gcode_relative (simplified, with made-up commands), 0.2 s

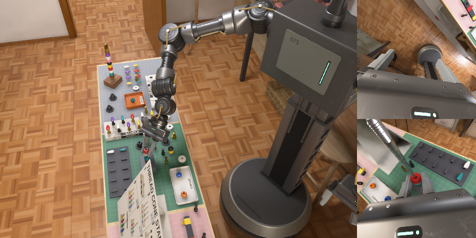R 654 -279 108, 68 21 -71, 30 -96 0, 24. L 484 402 403, 0 0 -100, 0 -100 0, 110. Camera 1032 405 1160, -42 -52 -74, -78 63 0

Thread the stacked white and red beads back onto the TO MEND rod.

T1 G91 G1 X0.4 Y-0.4 Z-7.6 A0.0 B0.0 C0.2 S0.0
